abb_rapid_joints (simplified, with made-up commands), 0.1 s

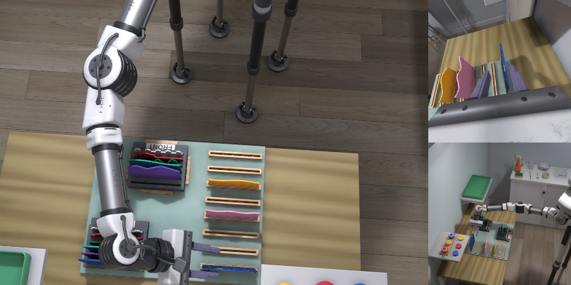R joints -3 77 -81 42 -53 76 -84, 784 431 133, -39 70 -60, 87 49 0, 42. Torso joints 661. Base. Camera 849 481 1234, -26 -17 -95, -55 84 0
MoveAbsJ [-2.7,76.5,-80.9,41.8,-52.9,75.9,-84.2], v10, fine, tool0;
g_MoveTo 41.6;
Set_torso [660.5];
Set_base [0.0,0.0,0.0];

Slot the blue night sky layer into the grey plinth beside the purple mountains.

MoveAbsJ [-3.3,76.2,-81.0,41.6,-53.1,75.3,-84.3], v60, fine, tool0;
g_MoveTo 11.6;
Set_base [0.0,0.1,0.0];
